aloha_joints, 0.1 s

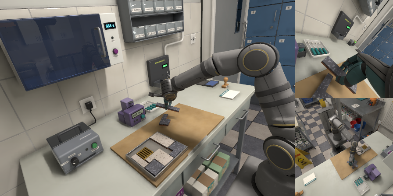R joints 23 22 31 100 -70 52 116, 571 -80 88, 29 -5 -96, 39 -90 16, 19, tips 13 23 104, 18 55 105, 3 55 105. Torso joints 497. Base. Camera 61 484 494, 69 -59 -41, -69 -72 -13
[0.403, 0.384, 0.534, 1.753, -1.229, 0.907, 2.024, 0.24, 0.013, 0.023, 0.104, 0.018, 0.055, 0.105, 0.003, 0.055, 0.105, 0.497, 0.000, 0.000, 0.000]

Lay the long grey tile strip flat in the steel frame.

[0.336, 0.273, 0.571, 1.922, -1.365, 0.738, 2.076, 0.06, 0.014, 0.035, 0.101, 0.018, 0.047, 0.103, 0.003, 0.050, 0.103, 0.497, 0.000, 0.000, 0.000]
